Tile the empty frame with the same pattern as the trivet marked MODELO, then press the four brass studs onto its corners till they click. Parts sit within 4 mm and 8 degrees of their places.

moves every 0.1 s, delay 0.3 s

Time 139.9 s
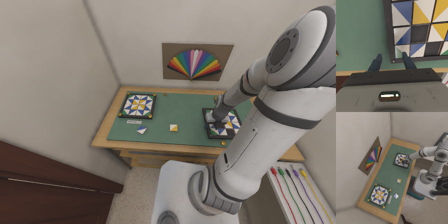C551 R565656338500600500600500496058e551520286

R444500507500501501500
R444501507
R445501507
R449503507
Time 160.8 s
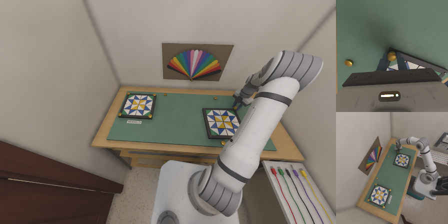C551 R625661380500600500542500409026e582547317

R500506500
R500505500
hold
R500501500
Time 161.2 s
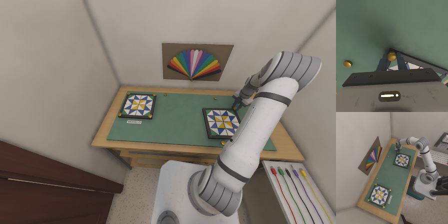C551 R625663381500600500542500409026e583548318

hold
hold
R500500500500500500510
R500500500500500500508
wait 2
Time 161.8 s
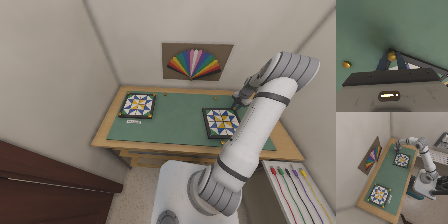C551 R625664381500600500542500409026e583548319

R500496500
R500490500
R500488500
R499493500
